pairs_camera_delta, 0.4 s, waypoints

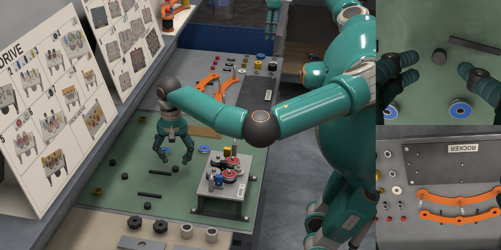R 312 -354 1880, 0 86 52, -22 50 -84, 126, tips 0 -75 146, 12 74 147, -12 74 147. L -39 100 1525, 6 86 51, -100 3 6, 42, tips 0 30 145, 12 -29 147, -12 -29 147. Base. Camera 919, 0 -86 -52

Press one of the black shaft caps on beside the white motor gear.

R: position x=+0 y=+0 z=+0 | L: position x=-1 y=+4 z=+3 rotation rx=+0.0 ry=-0.2 rz=+0.3 grip=-5 thumb thumb_x=+0 thumb_y=-4 thumb_z=+0 index index_x=+0 index_y=+4 index_z=+0 middle middle_x=+0 middle_y=+4 middle_z=+0 | base forward=+0 left=+0 turn_left=+0.0
